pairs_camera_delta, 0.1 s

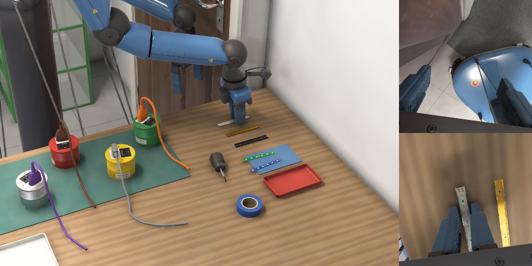R 108 -47 1875, 9 71 70, 43 61 -67, 18. L -36 -160 2102, 5 82 56, -61 47 -64, 94. Camera 1898, 2 -79 -61

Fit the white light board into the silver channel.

R: position x=+0 y=-1 z=-1 rotation rx=+0.1 ry=+0.0 rz=+0.0 grip=+6 | L: position x=+0 y=+0 z=+0
